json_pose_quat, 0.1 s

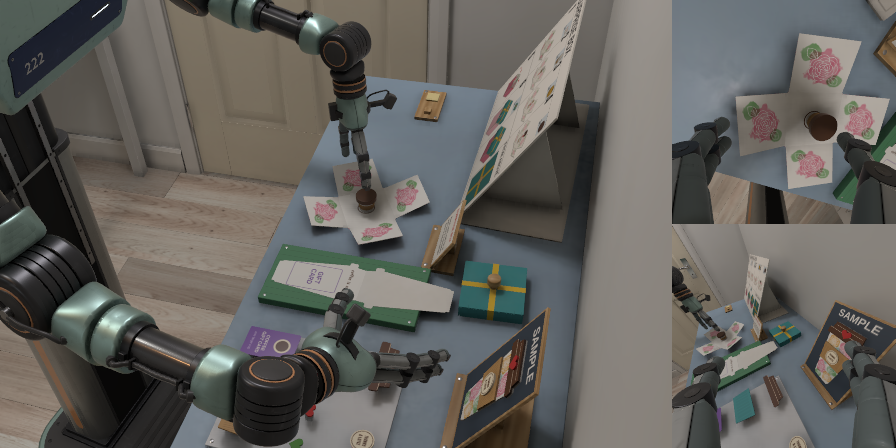R 621 -109 993, 21 88 -44, 95 -29 -13, 126, tips 0 -75 146, 12 74 147, -12 74 147. L 363 361 819, 12 -15 -98, 58 -79 19, 118, tips 0 68 146, 12 -67 147, -12 -67 147. Base. Camera 873 -691 1795, -34 63 -69, 91 42 -6
{"right": {"position": [0.621, -0.109, 0.993], "rotation": [0.358, -0.700, -0.478, -0.392], "gripper": 0.126, "thumb": [0.000, -0.075, 0.146], "index": [0.012, 0.074, 0.147], "middle": [-0.012, 0.074, 0.147]}, "left": {"position": [0.363, 0.361, 0.819], "rotation": [0.089, 0.945, 0.312, 0.034], "gripper": 0.118, "thumb": [0.000, 0.068, 0.146], "index": [0.012, -0.067, 0.147], "middle": [-0.012, -0.067, 0.147]}, "base": [0.000, 0.000, 0.000]}

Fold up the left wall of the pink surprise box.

{"right": {"rotation": [0.358, -0.699, -0.478, -0.392]}, "left": {"position": [0.363, 0.361, 0.805], "rotation": [0.092, 0.945, 0.313, 0.030]}}
